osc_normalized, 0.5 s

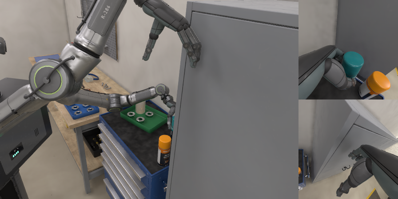R 712 12 694, 0 0 -100, 100 0 0, 114, tips 18 -13 147, 25 124 148, 5 125 149, -15 125 145, -33 123 122. L 760 402 174, 1 -72 -70, -100 -1 0, 59, tips 17 -16 148, 25 -93 149, 4 -94 149, -15 -87 144, -32 -106 130. Camera 755 -586 883, -14 86 -48, 98 18 3

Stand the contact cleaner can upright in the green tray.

[-0.004, 0.003, 0.002, 0.000, 0.000, 0.000, -1.00, 0.000, 0.000, 0.000, 0.000, 0.000, 0.000, 0.000, 0.000, 0.000, 0.000, 0.000, 0.000, 0.000, 0.000, 0.000, -0.505, 0.546, 0.004, 0.015, 0.001, -0.009, 0.22, 0.000, 0.000, 0.000, 0.000, 0.000, 0.000, 0.000, 0.000, 0.000, 0.000, 0.000, 0.000, 0.000, 0.000, 0.000]
